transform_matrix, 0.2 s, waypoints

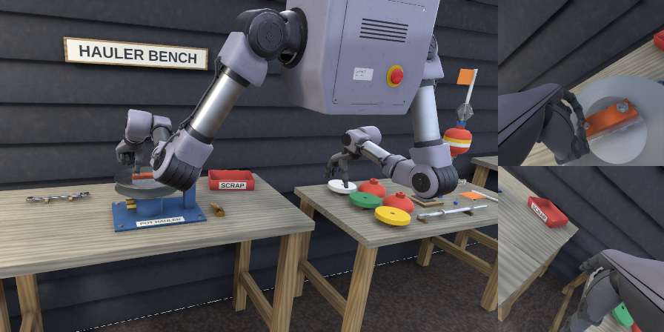R 330 -290 143, 0 0 -100, 100 0 0, 96, tips 15 -12 123, 26 105 124, 5 106 125, -16 106 122, -40 102 103. L 500 439 164, 0 0 -100, -99 -17 0, 4, tips 15 -32 108, 22 -58 109, 5 -45 63, -12 -43 56, -28 -40 51. Base. Camera -671 551 580, 86 -40 -31, -40 -92 8
right matrix: 0.000 1.000 -0.001 0.330 1.000 0.000 0.000 -0.290 0.000 -0.001 -1.000 0.143; gripper: 0.096; thumb: 0.015 -0.012 0.123; index: 0.026 0.105 0.124; middle: 0.005 0.106 0.125; ring: -0.016 0.106 0.122; little: -0.040 0.102 0.103
left matrix: 0.170 -0.985 0.004 0.500 -0.985 -0.170 -0.002 0.439 0.003 -0.004 -1.000 0.164; gripper: 0.004; thumb: 0.015 -0.032 0.108; index: 0.022 -0.058 0.109; middle: 0.005 -0.045 0.063; ring: -0.012 -0.043 0.056; little: -0.028 -0.040 0.051
base: 0.000 0.000 0.000

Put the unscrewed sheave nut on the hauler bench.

left matrix: 0.168 -0.986 0.004 0.500 -0.986 -0.168 -0.001 0.440 0.002 -0.004 -1.000 0.173; gripper: 0.000; thumb: 0.016 -0.039 0.105; index: 0.021 -0.050 0.105
